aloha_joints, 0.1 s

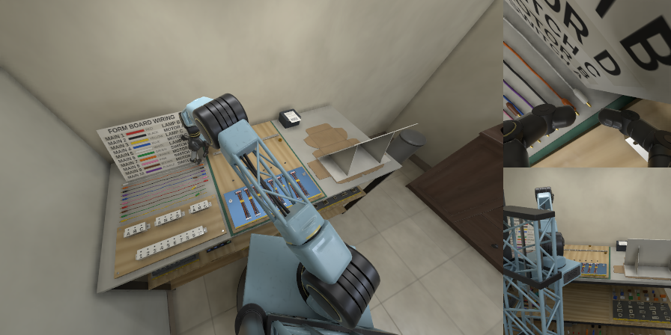R joints -48 60 -6 66 10 60 55, 629 591 24, -12 -3 -99, 95 -28 -11, 27, tips 0 -26 158, 30 125 156, 0 24 160, -30 125 157. Torso joints 488. Base. Head 7 54. Camera 13 213 828, 59 7 -81, 12 -99 0
[-0.842, 1.050, -0.111, 1.160, 0.182, 1.053, 0.960, 0.18, 0.000, -0.026, 0.158, 0.030, 0.125, 0.156, 0.000, 0.024, 0.160, -0.030, 0.125, 0.157, 0.488, 0.000, 0.000, 0.000, 0.118, 0.938]

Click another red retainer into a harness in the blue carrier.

[-0.831, 1.035, -0.110, 1.193, 0.182, 1.038, 0.946, 0.18, 0.000, -0.027, 0.159, 0.030, 0.126, 0.155, 0.000, 0.024, 0.160, -0.030, 0.125, 0.157, 0.488, 0.000, 0.000, 0.000, 0.117, 0.937]
